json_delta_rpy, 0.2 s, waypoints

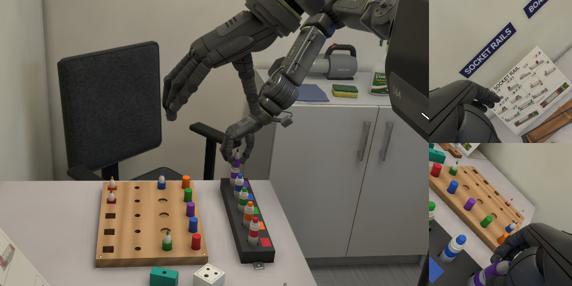R 363 -329 103, 2 3 -100, 99 12 2, 15, tips 13 26 104, 20 52 105, 5 55 105, -9 34 51, -18 34 47. L 529 265 487, 0 0 -100, -100 0 0, 81, tips 13 10 103, 18 -89 104, 3 -90 105, -11 -90 102, -24 -88 86. Base. Camera 621 836 720, -15 -89 -43, -99 13 7

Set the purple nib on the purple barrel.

{"right": {"position": {"x": 2.0, "y": 1.5, "z": 0.6}, "rotation": {"roll": 0.0, "pitch": -0.2, "yaw": -27.8}, "grip": 0.15, "thumb": {"thumb_x": 0.0, "thumb_y": 0.4, "thumb_z": 0.0}, "index": {"index_x": 0.0, "index_y": 0.2, "index_z": 0.1}, "middle": {"middle_x": 0.0, "middle_y": 0.1, "middle_z": 0.0}, "ring": {"ring_x": 0.0, "ring_y": 0.0, "ring_z": -0.6}, "little": {"little_x": 0.3, "little_y": 0.0, "little_z": -0.1}}, "left": {"position": {"x": 0.3, "y": 0.2, "z": -0.2}, "rotation": {"roll": -0.1, "pitch": 0.0, "yaw": 0.0}}, "base": {"forward": 0.0, "left": 0.1, "turn_left": 0.0}}
